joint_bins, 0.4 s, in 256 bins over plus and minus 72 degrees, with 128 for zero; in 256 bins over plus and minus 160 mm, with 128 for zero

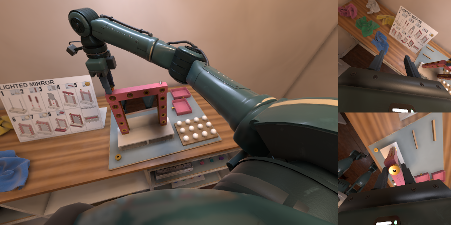R joints 88 14 -68 59 77 -107 162, 582 -109 322, 0 0 -100, 87 -50 0, 37. L joints 87 57 -44 123 69 -108 56, 461 272 492, 70 6 -71, 9 -100 0, 54. Torso joints 435. Base. Head -35 44. Camera 97 -47 606, 59 -41 -70, -57 -82 0

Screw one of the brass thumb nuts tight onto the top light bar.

129 128 126 128 130 129 50 86 127 128 128 128 128 128 128 126 130 128 128 128 128 128
